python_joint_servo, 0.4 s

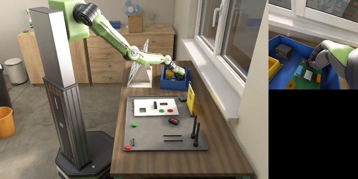R joints 31 24 41 -36 59, 629 -454 63, 29 14 -95, 52 -85 3, 7, tips 16 36 124, 25 57 125, 6 58 124, -10 43 55. Torso joints 826. Base. Camera -697 -1243 825, 63 60 -49, 68 -73 -2
arm.servo_j([0.538, 0.414, 0.719, -0.625, 1.034])
arm.gripper.move(0.007)
arm.move_thumb(0.016, 0.036, 0.124)
arm.move_index(0.025, 0.057, 0.125)
arm.move_middle(0.006, 0.058, 0.124)
arm.move_ring(-0.010, 0.043, 0.055)
torso.move(0.826)
base.move(0.000, 0.000, 0.000)

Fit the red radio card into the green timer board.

arm.servo_j([0.506, 0.427, 0.832, -0.712, 1.049])
arm.move_middle(0.005, 0.058, 0.124)
